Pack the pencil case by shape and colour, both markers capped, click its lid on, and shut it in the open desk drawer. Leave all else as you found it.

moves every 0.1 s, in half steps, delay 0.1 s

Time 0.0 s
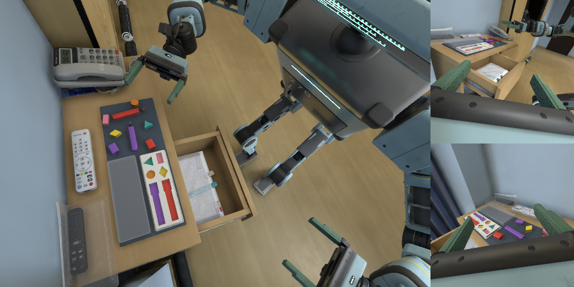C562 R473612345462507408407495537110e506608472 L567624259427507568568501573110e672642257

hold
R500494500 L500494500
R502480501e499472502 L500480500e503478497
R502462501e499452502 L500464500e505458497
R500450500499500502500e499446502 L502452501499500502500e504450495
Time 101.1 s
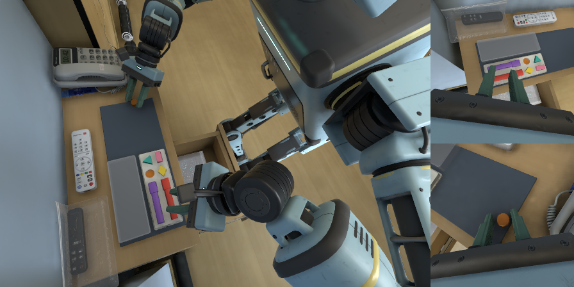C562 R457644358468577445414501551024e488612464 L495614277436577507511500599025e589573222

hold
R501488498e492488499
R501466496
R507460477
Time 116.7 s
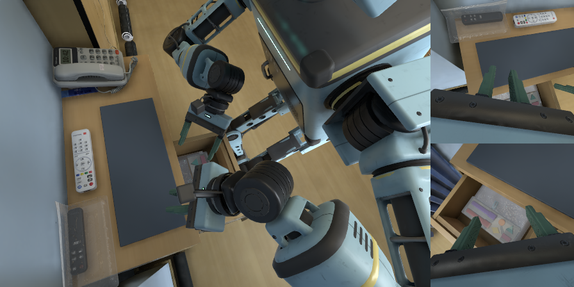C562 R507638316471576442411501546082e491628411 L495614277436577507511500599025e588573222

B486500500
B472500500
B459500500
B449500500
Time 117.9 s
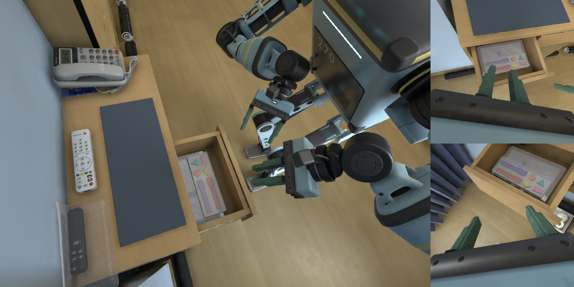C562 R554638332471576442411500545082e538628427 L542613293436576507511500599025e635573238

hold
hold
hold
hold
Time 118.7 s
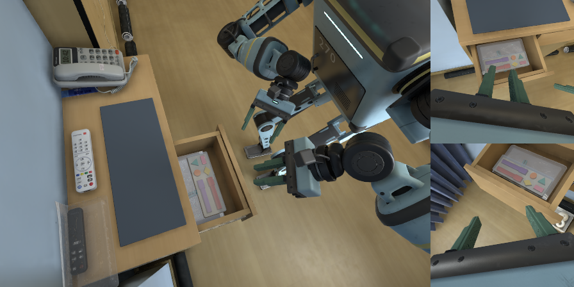C562 R554638332471576442411500545082e538628427 L542614293436577507511500599025e636573238

R503576499e489492523
R499588497e453454516
R483586495e450446508
R469574492e465458501
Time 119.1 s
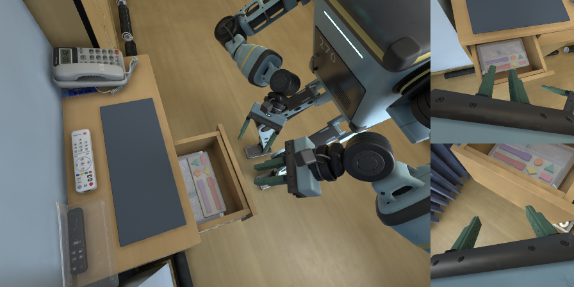C562 R554656332471576442411500545082e535626431 L543614293436577507511500599025e636573238

R469542490e479474498
R475512492e489486500
R475500492e491488501
R468500489
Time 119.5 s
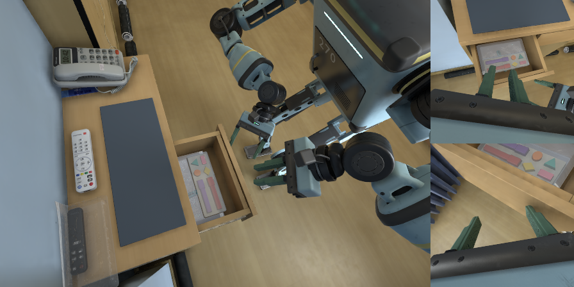C562 R548664330471576442411500545082e530619431 L543614293436577507511500599025e636573238

R456500487
R452500485
R446500483
R445500483
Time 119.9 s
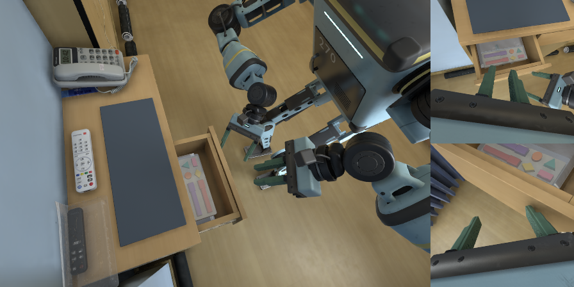C562 R539664327471576442411501545082e528617431 L543614293436577507511500599025e636573238

R445498483
R445498483e489478489
R445498483
R446498483
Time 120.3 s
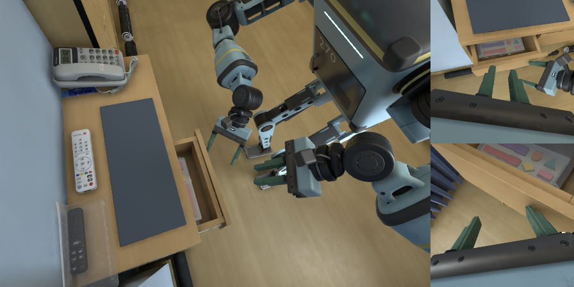C562 R527664323471577442411501545082e526613430 L543614293436577507511500599025e636573238

R449498482
R455500484
R460500487
R466498489
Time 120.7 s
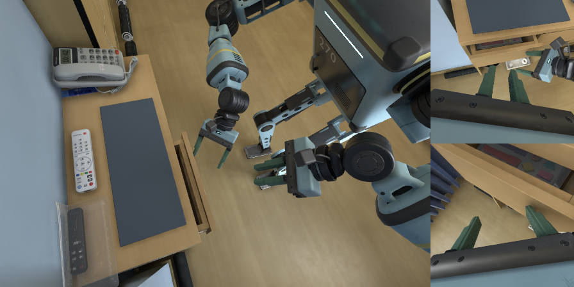C562 R517664320471577442411501545082e525610428 L543614293436577507511500599025e636573238

R471498491
R475498492
R481498495
R484500496
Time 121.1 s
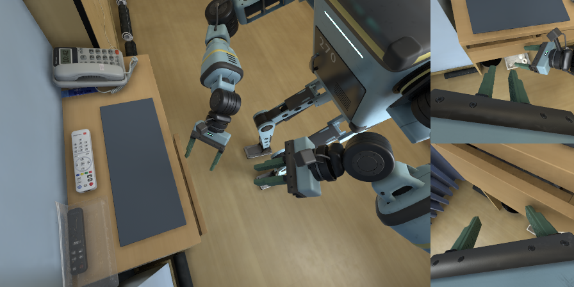C562 R511664318472577442411501545082e524609426 L543614293436577507511500599025e636573238

hold
hold
hold
R498500499
R494500498
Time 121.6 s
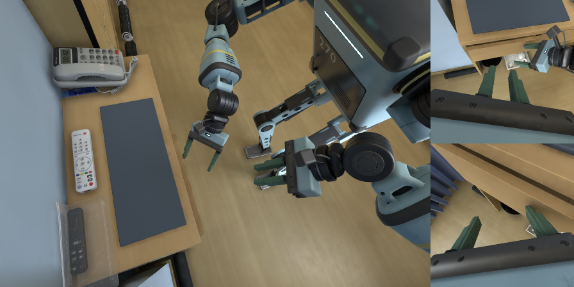C562 R510664317471577442411501545082e524608425 L543614293436577507511500599025e636573238

R491500496
R489500496e496490494
R491500496
R491500496
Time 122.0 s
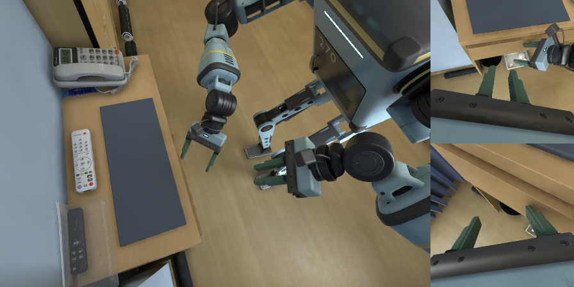C562 R508664317471577442411500545082e524607425 L543614293436577507511500599025e636573238

R491500496
R491500496
R491500496
R491500496
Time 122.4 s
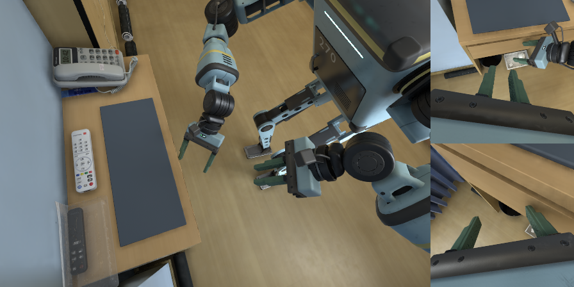C562 R506664316471577443411500545082e524607424 L543614293436577507511500599025e636573238

R491500496
R488500497
R486500497
R500500500500500500500
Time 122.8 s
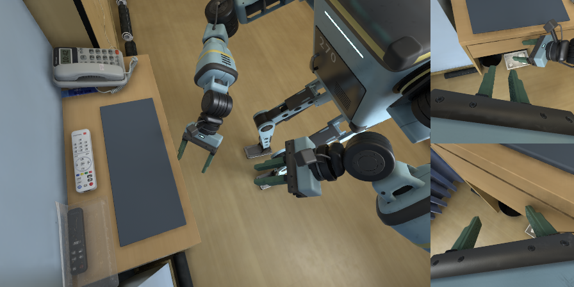C562 R505664316471577443411501546081e524606423 L543614293436576507511500599025e636573238

hold
hold
hold
hold
hold
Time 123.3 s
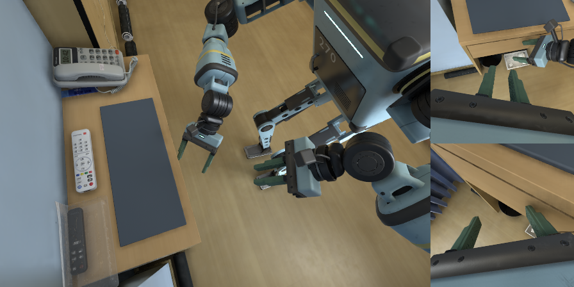C562 R505664316471577443411501546082e524606423 L543614293436577507511500599025e636573238

R517500507
R538498513
R559492519
R569484523
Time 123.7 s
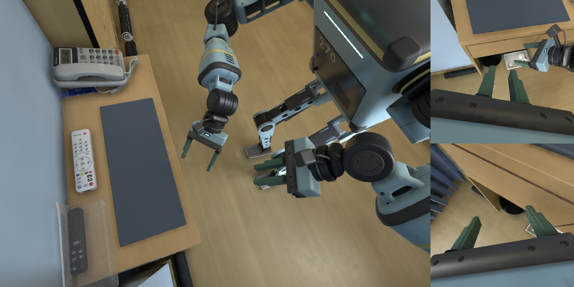C562 R511663318471577443411501546082e524608425 L542614293436577507511500599025e636573238

R565470521e497500518
R555458517e492490510
R540460513e491488505
R522466509
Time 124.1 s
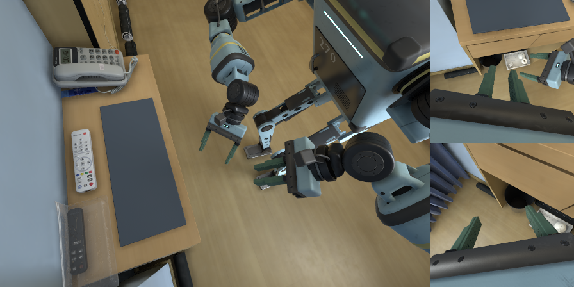C562 R524656322471577443411501546082e523608429 L543614293436577507511500599025e636573238

R510480502
hold
hold
hold
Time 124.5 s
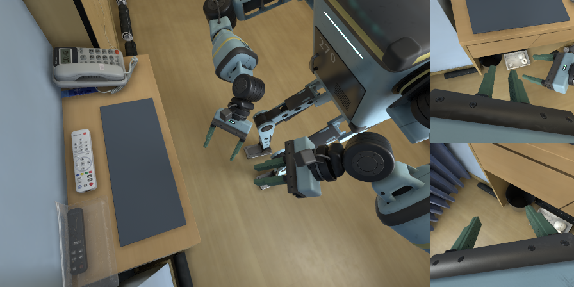C562 R526652323471577443411501546082e523607429 L543614293436577507511500599025e636573238

hold
hold
hold
hold
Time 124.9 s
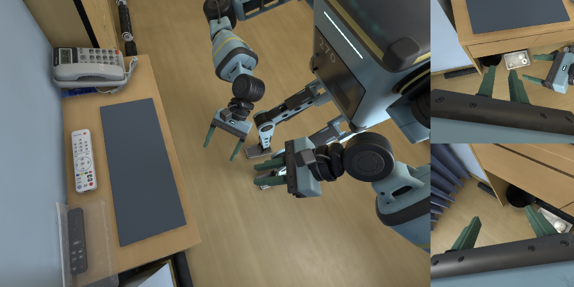C562 R526652322471577443411501546082e523607429 L543614293436577507511500599025e636573238

hold
hold
hold
hold
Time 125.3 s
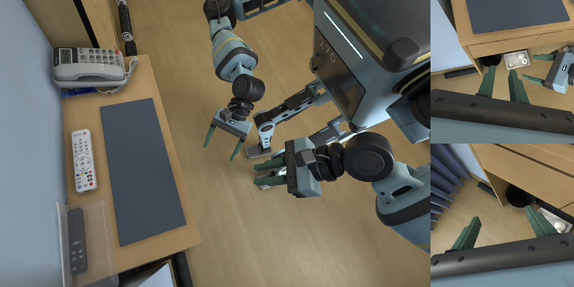C562 R526652322471577443411501546082e523607429 L543614293436577507511500599025e636573238

done
